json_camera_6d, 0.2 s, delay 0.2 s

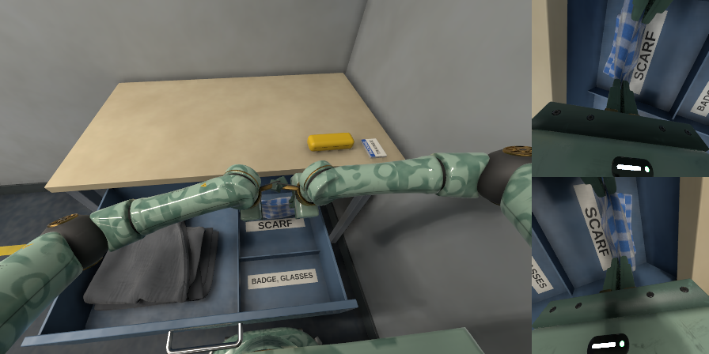R 82 79 609, -16 32 93, -9 -95 31, 3. L -24 82 604, 14 29 95, 9 95 -31, 3. Base. Head -6 52. Camera 1282, 0 -62 -78
{"right": {"position": [0.082, 0.079, 0.609], "rotation": [-0.983, 0.029, -0.182, -0.086, -0.946, 0.311], "gripper": 0.003}, "left": {"position": [-0.024, 0.082, 0.604], "rotation": [0.986, -0.126, -0.109, 0.087, 0.947, -0.308], "gripper": 0.003}, "base": [0.000, 0.000, 0.000], "head": [-0.100, 0.902]}

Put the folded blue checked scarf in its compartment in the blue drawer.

{"right": {"position": [0.084, 0.106, 0.609], "rotation": [-0.984, 0.036, -0.172, -0.087, -0.952, 0.294], "gripper": 0.000}, "left": {"position": [-0.022, 0.109, 0.604], "rotation": [0.987, -0.121, -0.108, 0.085, 0.954, -0.286], "gripper": 0.000}, "base": [0.000, 0.000, 0.000], "head": [-0.100, 0.902]}
